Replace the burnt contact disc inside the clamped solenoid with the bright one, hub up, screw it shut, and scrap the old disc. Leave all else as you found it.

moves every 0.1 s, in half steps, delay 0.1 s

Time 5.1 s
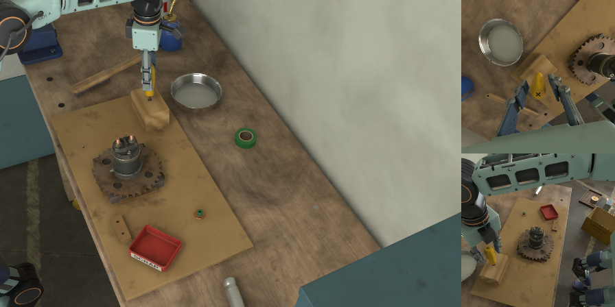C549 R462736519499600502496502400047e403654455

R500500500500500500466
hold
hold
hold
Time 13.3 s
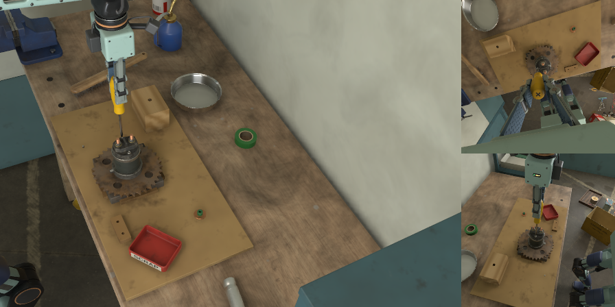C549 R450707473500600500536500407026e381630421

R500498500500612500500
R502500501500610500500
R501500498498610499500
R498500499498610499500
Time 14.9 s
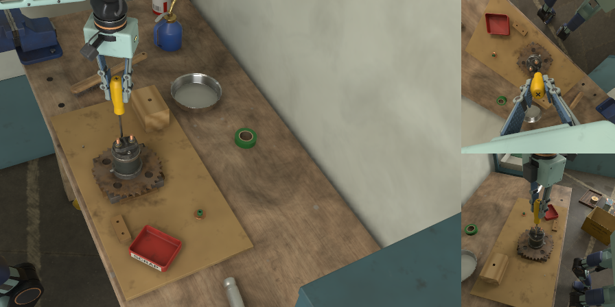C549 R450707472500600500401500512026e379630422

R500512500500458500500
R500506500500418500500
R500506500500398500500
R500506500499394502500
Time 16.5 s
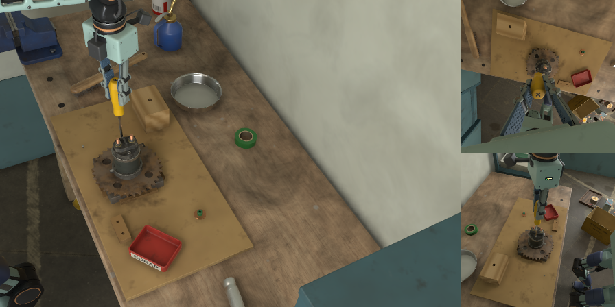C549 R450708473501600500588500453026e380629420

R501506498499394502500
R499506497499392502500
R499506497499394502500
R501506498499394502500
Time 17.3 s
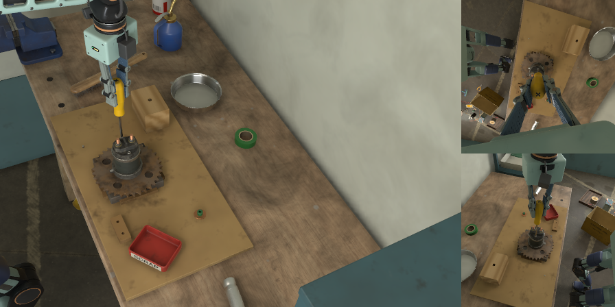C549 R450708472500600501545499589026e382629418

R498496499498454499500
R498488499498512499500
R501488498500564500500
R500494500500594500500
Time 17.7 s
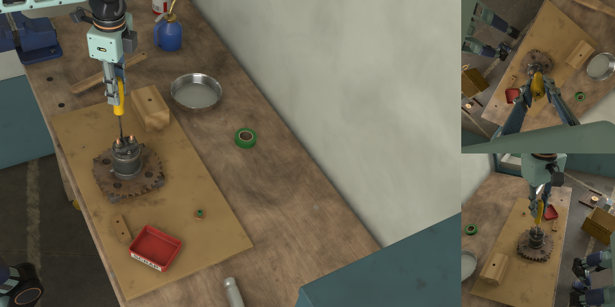C549 R450707472501600500529500596026e382629418

R500500500500608500500
R499500502500610500500
R499500502500612500500
R500500500498612499500
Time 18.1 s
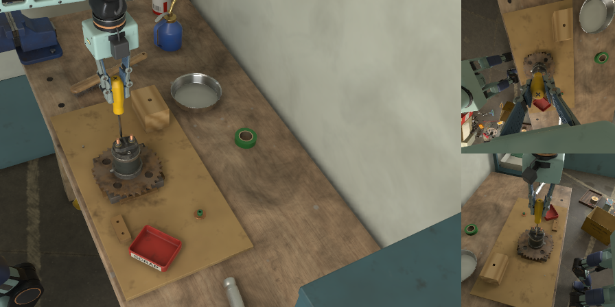C549 R450706472500600500589500545026e381629419

R500500500498610499500
R500500500500612500500
R500500500500610500500
R502500501500612500500
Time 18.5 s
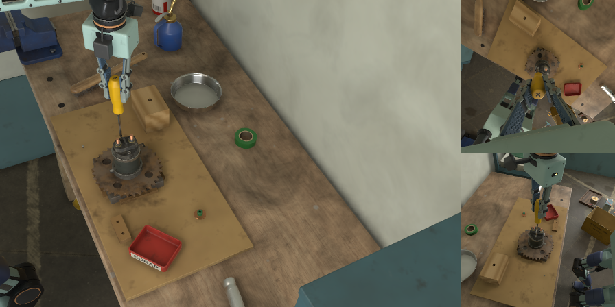C549 R450707472500600500593500464026e381629419

R502498501498610499500
R500500500498612499500
R500500500501610498500
R500500500501612498500
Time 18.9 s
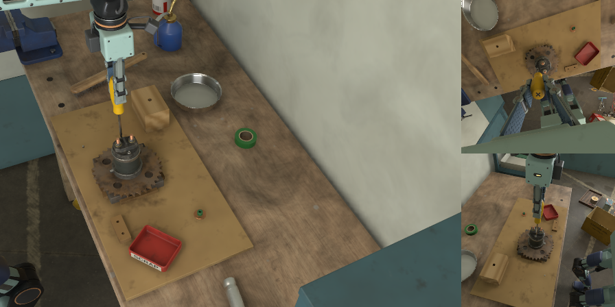C549 R450707472500600500536500407026e381630420

R500498500500610500500
R500500500500610500500e494502510
R500500500498610499500
R500500500499610497500
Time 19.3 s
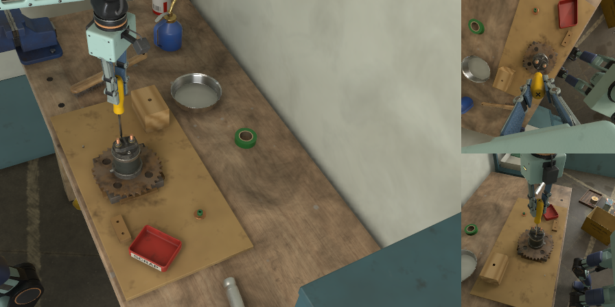C549 R450707472500600500455500411026e380630421

R503500499499610497500
R501498498501612498500
R500498500500612500500
R498500499500604500500
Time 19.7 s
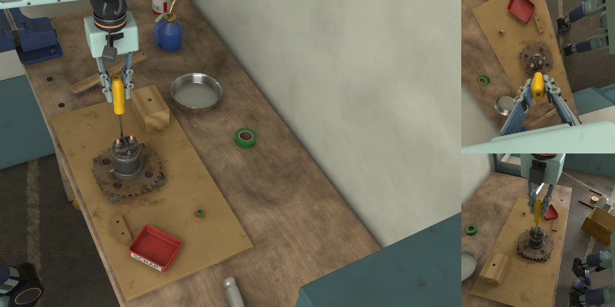C549 R450706472500600500404500473026e379630422

R500500500500566500500
R500500500501524498500
hold
R500500500500500500500
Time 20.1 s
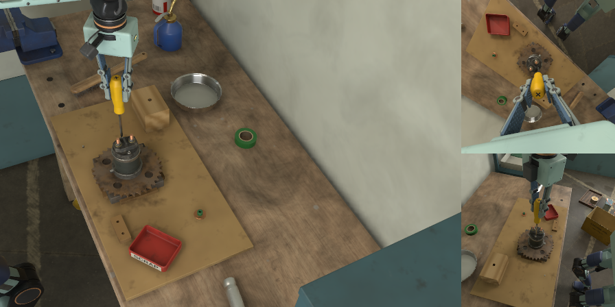C549 R450707472500600500401500513026e378630423

hold
R500500500
R497502501
R497510501
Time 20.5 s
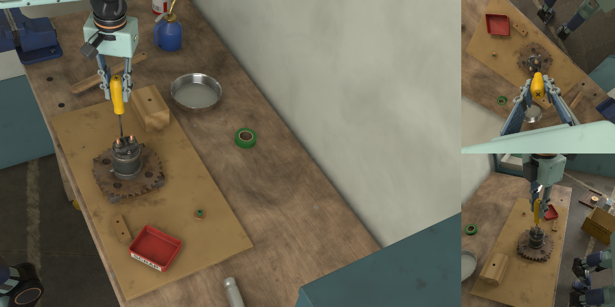C549 R450707472500600500401500513026e379630423

R500514500500492500500
R500510500500456500500
R500506500500418500500
R499506502499398502500
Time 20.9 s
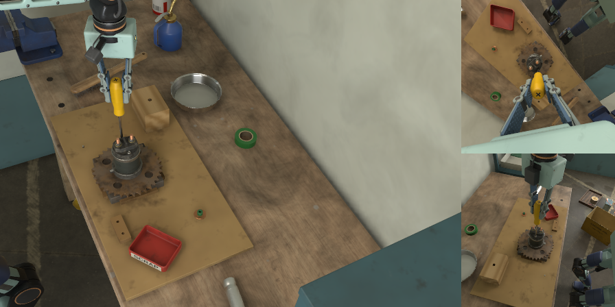C549 R450708472501600500400501491026e379630422

R500506500499394502500
R500506500499394502500
R500506500501394503500
R500506500499392502500
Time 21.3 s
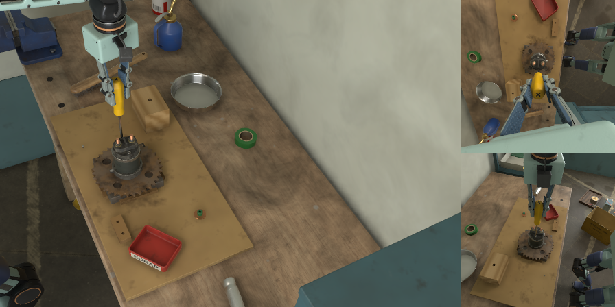C549 R450708473500600500436500423026e379630422

R497506501499394502500
R497506501499394502500
R498506499501394503500
R498506499501394503500
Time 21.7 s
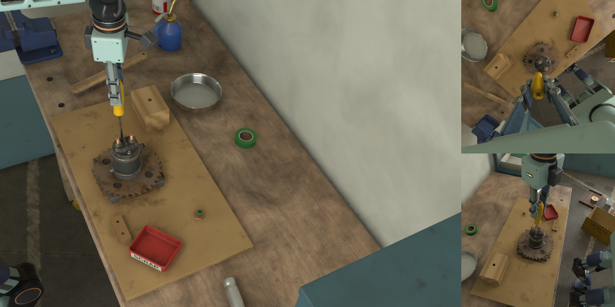C549 R450708473501600500510500400026e380630421

R498506499499394502500
R499506502499394502500
R500504500499394502500
R498504499499392502500
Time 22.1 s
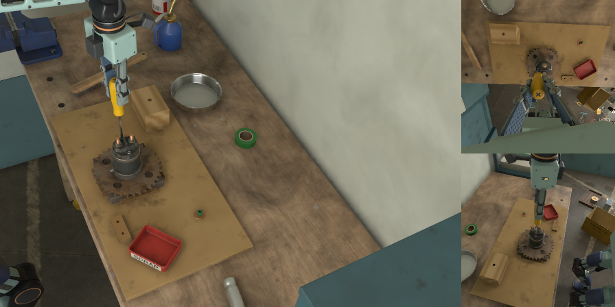C549 R450708473501600500577500437026e380629420

R498504499499392502500
R498504499499394502500
R500504500499394502500
R499504497499394502500
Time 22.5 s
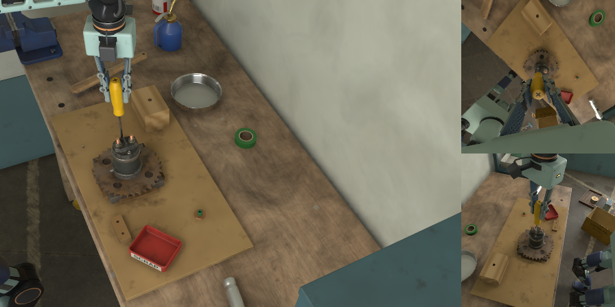C549 R450708473501600500599499511026e381629419

R499504497499392502500
R501504498499394502500
R500504500499394502500
R500504500499394502500
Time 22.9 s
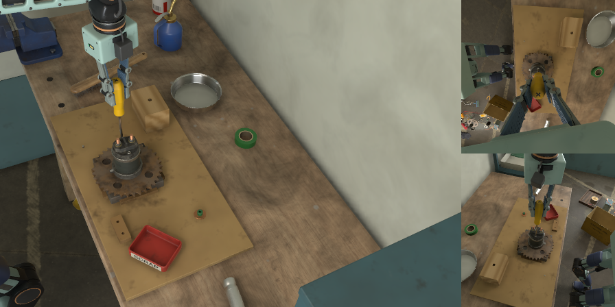C549 R450708472501600501562499578026e381629418

R500504500499402502500
R498496499499454502500
R498488499500512500500
R498486499500564500500
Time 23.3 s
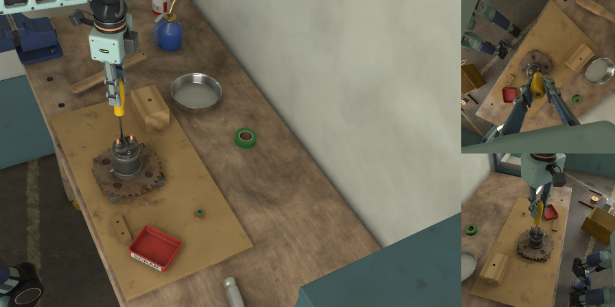C549 R450708472500600500518500598026e382630418

R500494500498596499500
R502500501498608499500
R500500500500610500500
R498500499500610500500
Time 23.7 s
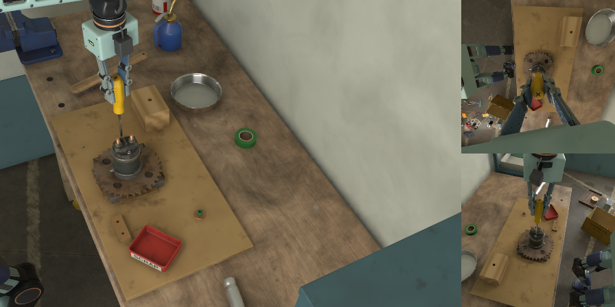C549 R450706472500600500577500563026e382629418

R500500500500612500500
R499500502500610500500e494500510
R500500500500612500500
R499500502498610499500
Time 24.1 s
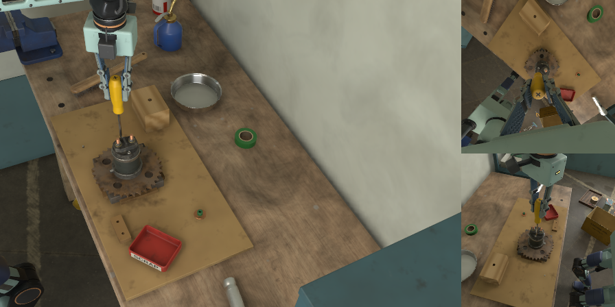C549 R450706472500600500599500485026e381629419

R502500501498612499500
R500500500498612499500
R500498500501612498500
R500498500501612498500
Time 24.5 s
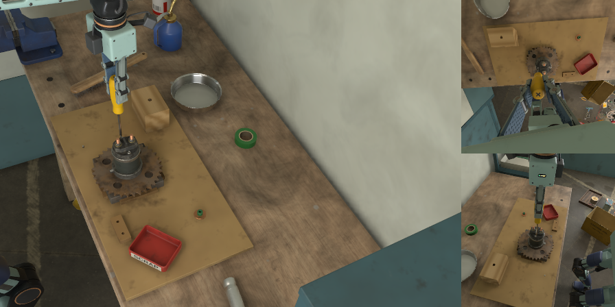C549 R450706473500600500555500417026e380630421

R500500500500612500500
R500500500500610500500
R503500499498612499500
R501500498499612497500
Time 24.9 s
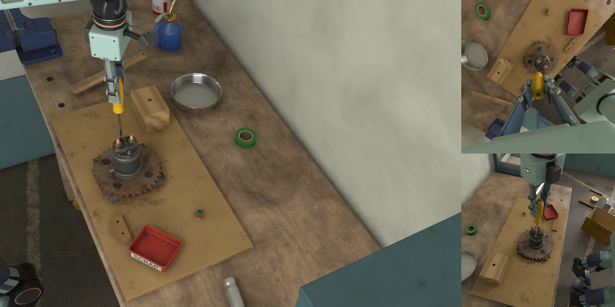C549 R450706473500600500475500403026e380630421

R500500500501610498500
R500498500501610498500
R500498500500610500500
R500500500500610500500
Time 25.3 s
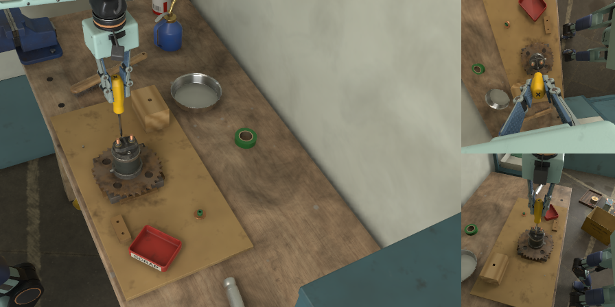C549 R450706472500600500411500454026e379630422

R500500500500602500500
R500500500500566500500
R500500500500524500500
hold
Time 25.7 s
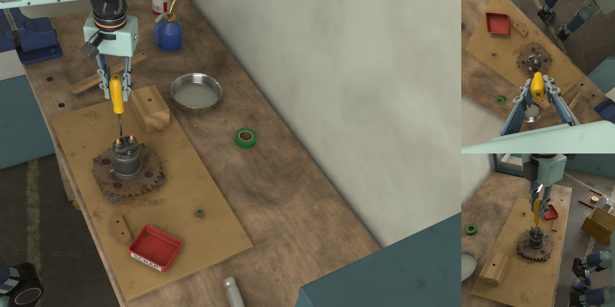C549 R450706473500600500401500512026e379630422

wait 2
R500502500
R500510500
R500516500500494500500
R502512501500456500500
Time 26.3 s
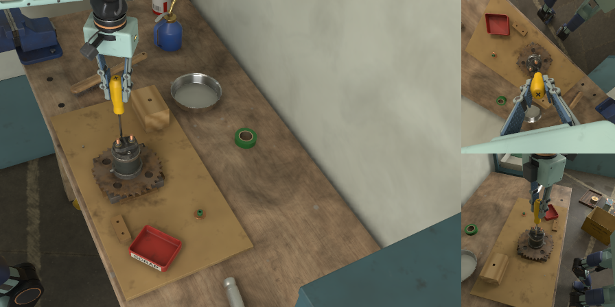C549 R450707472500600500401500512026e379630422

R500504500500416500500
R500504500500398500500
R500504500500396500500
R500504500500394500500
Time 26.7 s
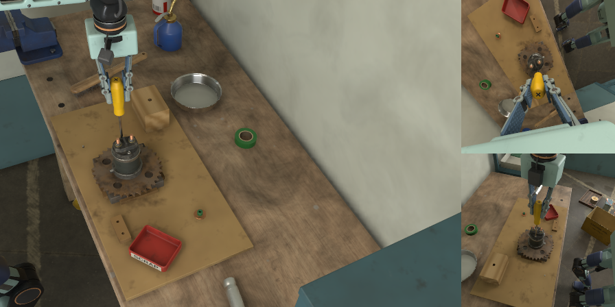C549 R450708472500600500407500462026e379630422

R500504500499394502500
R500504500499394502500
R500504500499392502500
R500504500499392502500
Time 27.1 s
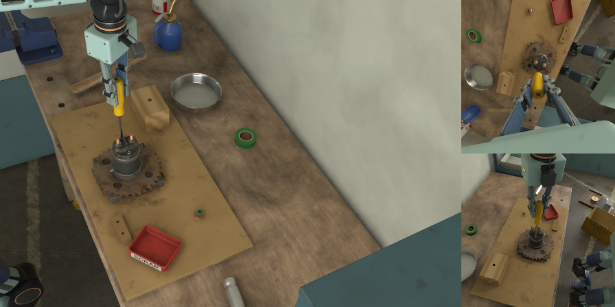C549 R450708473500600500461500408026e380630421

R500504500499392502500
R498504499499394502500
R498504499500394500500
R498504499499394502500
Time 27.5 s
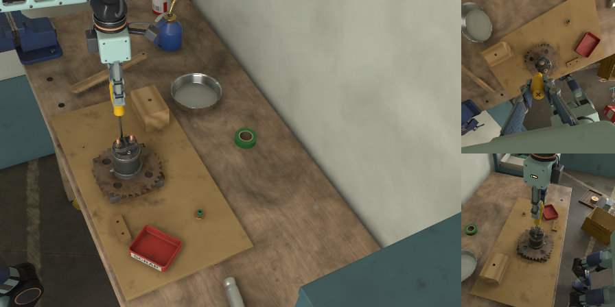C549 R450708473500600500539500408026e381630420

R500504500499394502500
R500504500499392502500
R498504499499392502500
R498504499499394502500
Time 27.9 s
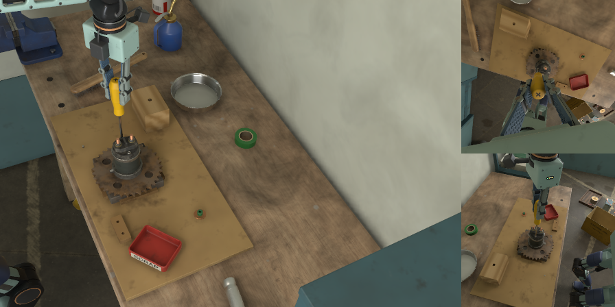C549 R450708473500600500593500463026e381629419

R499504497499394502500
R499504497499394502500
R500504500499394502500
R500504500499392502500
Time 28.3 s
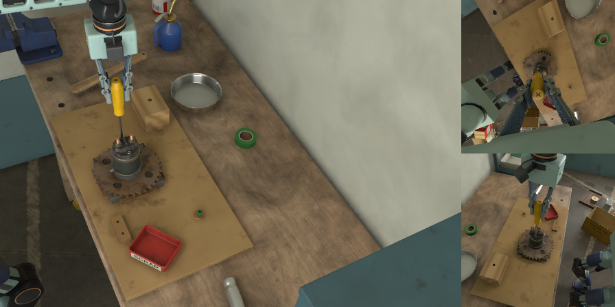C549 R450708472501600501592499539026e381629418

R500504500499392502500e500500504
R499504497499394502500
R498502499500404500500
R498494499500454500500
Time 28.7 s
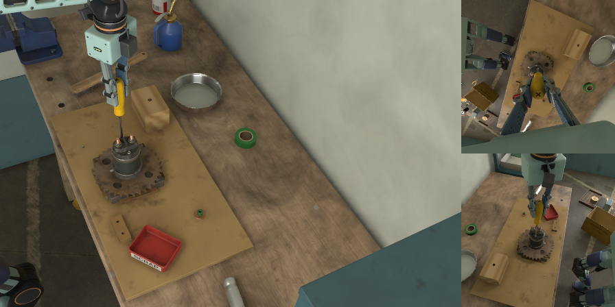C549 R450708472500600500536500593026e382629419

R500488500497514501500
R500488500497564501500
R500494500500594500500
R498498499501606498500
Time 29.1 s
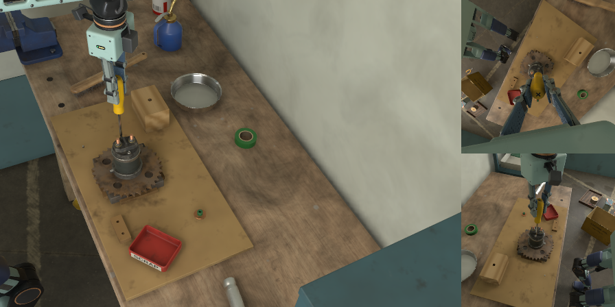C549 R450706472500600499537501593026e382629419

R500500500501612498500
R500500500498612499500
R500500500498610499500
R499500502500610500500
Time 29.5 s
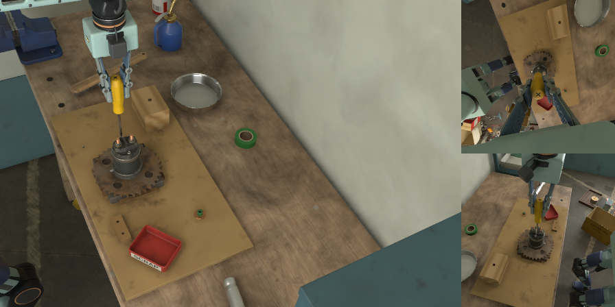C549 R450706472500600500593500536026e381629419

R499500502500612500500
R500500500500612500500
R500500500500612500500
R500498500500612500500
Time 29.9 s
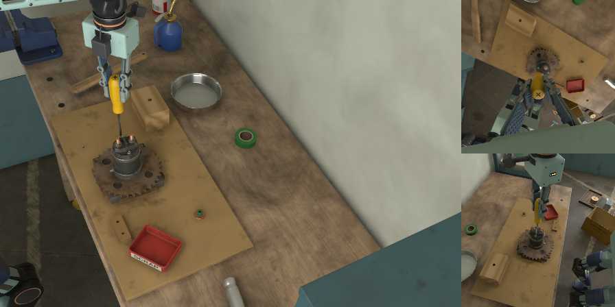C549 R450706473500600500590500456026e381629420

R502498501498610499500
R500500500498610499500
R500500500499612497500
R500500500501612498500
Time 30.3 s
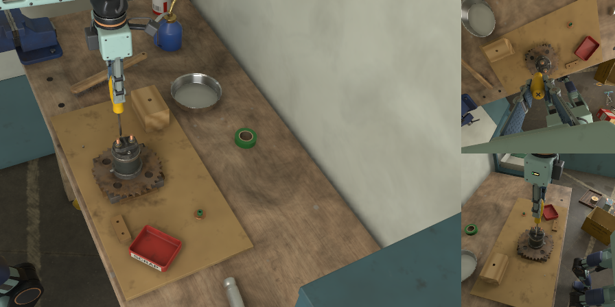C549 R450706473500600500527500404026e381630421

R500500500501612498500
R500500500500610500500
R500498500500610500500
R500500500500612500500
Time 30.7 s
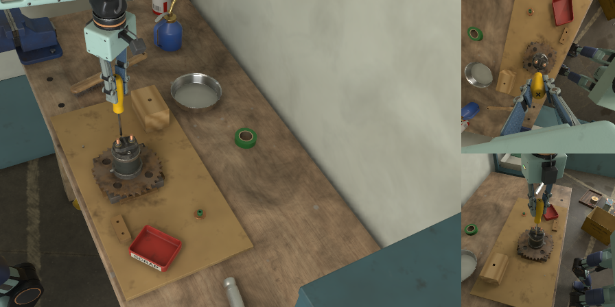C549 R450706473500600500446500416026e380629421

R500500500498612499500
R500500500498610499500
R501500498501602498500
R501498498501566498500
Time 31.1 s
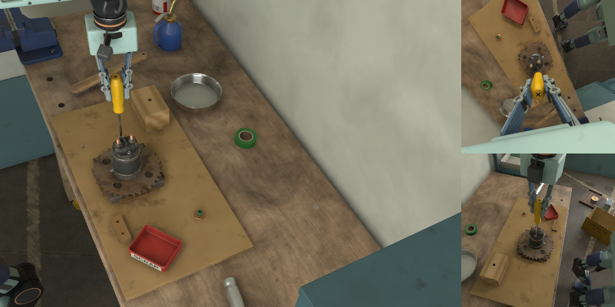C549 R450706473500600500401500483026e379630422

R500498500
hold
hold
R500510500500500500500
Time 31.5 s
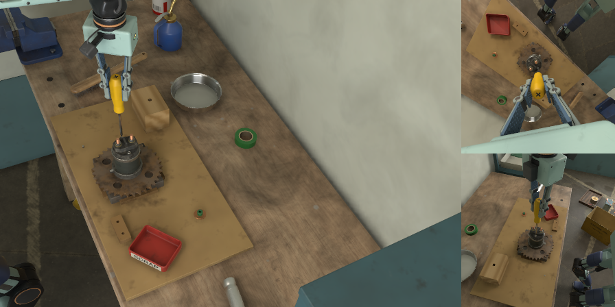C549 R450706472500600500401500512026e379629422

R500518500500494500500
R499514502500456500500
R500506500500416500500
R500506500499398502500
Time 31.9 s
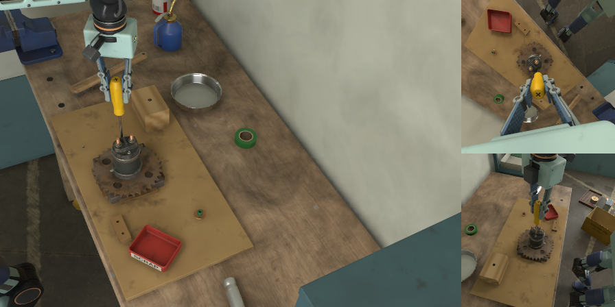C549 R450708473500600500400500498026e379629422

R500506500499394502500
R500506500499394502500
R500506500501394503500
R500506500501392503500
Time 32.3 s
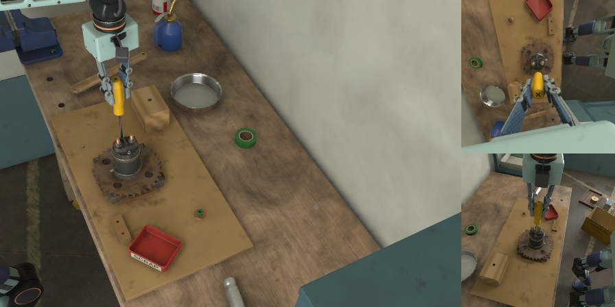C549 R450708473501600500429500430026e380629421

R500506500499394502500
R497506501499394502500
R500504500499394502500
R500504500501392503500
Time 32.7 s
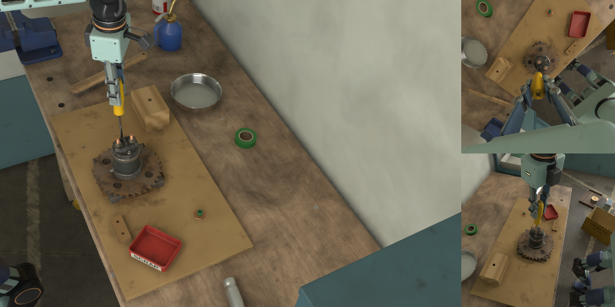C549 R450708473501600500500500400026e380629420

R500504500501394503500e499502504
R498504499499394502500
R497504501500394500500
R498504499499394502500
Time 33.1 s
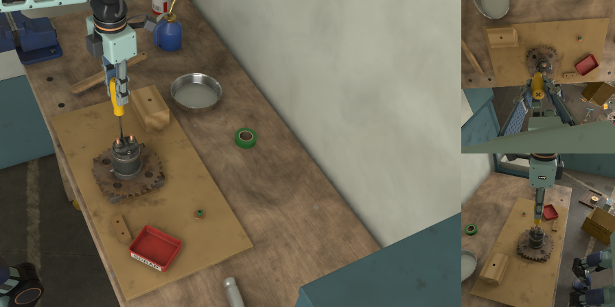C549 R450708473500600500571500430026e380630420

R501504498501392503500
R500504500499394502500
R498504499499394502500
R498504499499394502500
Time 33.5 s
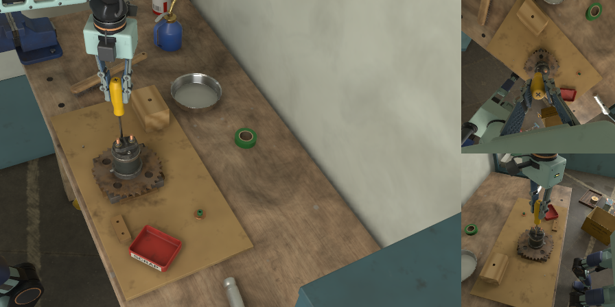C549 R450708473500600500600500501026e381630419

R501504498499392502500
R500504500499392502500
R500504500499392502500
R500504500499394502500
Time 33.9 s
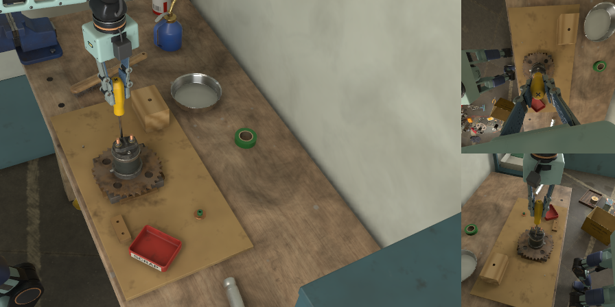C549 R450708473500600500569500573026e382630419

R501504498499402502500
R501496498499454502500
R499488497500512500500
R498486499500564500500
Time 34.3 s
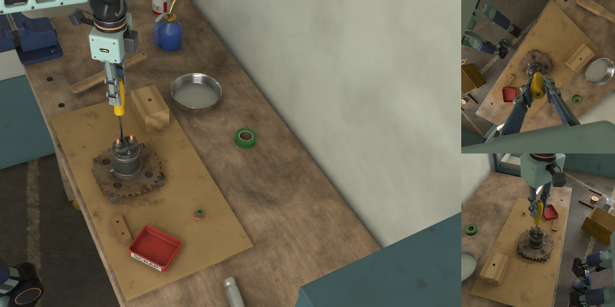C549 R450708473500600500516500599026e382630418

R500494500500594500500
R500500500500608500500
R500500500498610499500
R499498502498610499500
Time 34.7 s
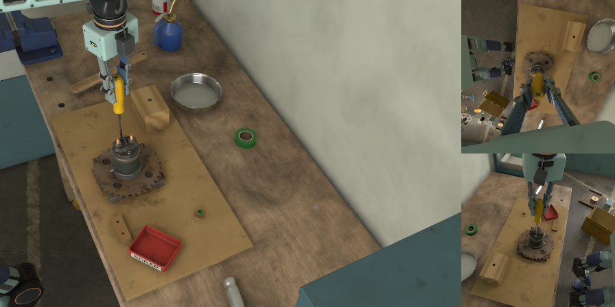C549 R450706472500600500570500571026e382630418

R500500500500612500500
R500500500500612500500
R500500500498612499500
R500500500498612499500
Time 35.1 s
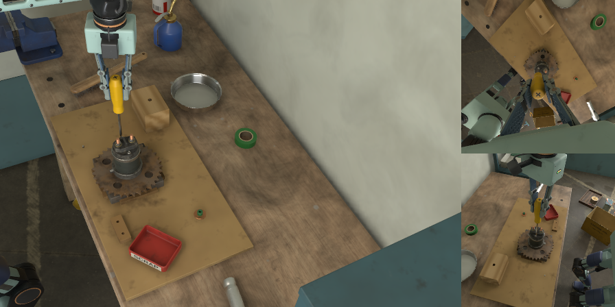C549 R450706472500600500600500496026e381630419

R500500500501612498500
R500498500501612498500
R500500500500610500500
R500500500500612500500
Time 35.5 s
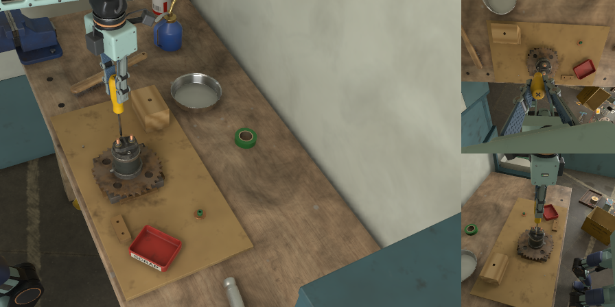C549 R450706472500600500564500423026e381630420

R500500500498610499500
R500500500498610499500
R500500500500610500500
R500498500501610498500
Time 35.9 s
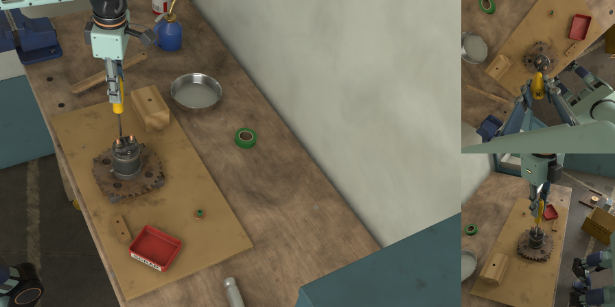C549 R450706472500600500485499401026e380630421

R500498500501612498500
R500500500500612500500
R500500500498610499500
R500500500498610499500
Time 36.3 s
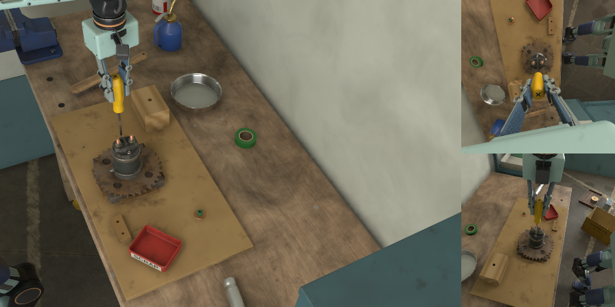C549 R450706473500600500417500445026e380630421

R500500500501604498500
R500500500501564498500
R500498500500522500500
R500500500500504500500
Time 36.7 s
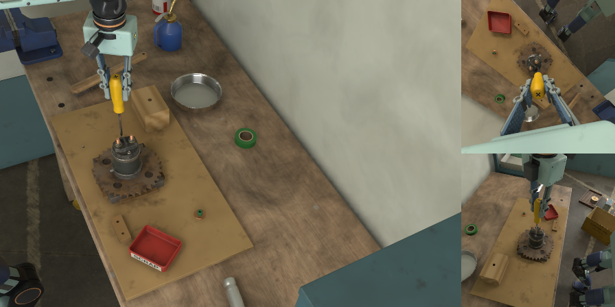C549 R450706473500600500401500510026e379630421

hold
hold
R500508500
R500516500500494500500
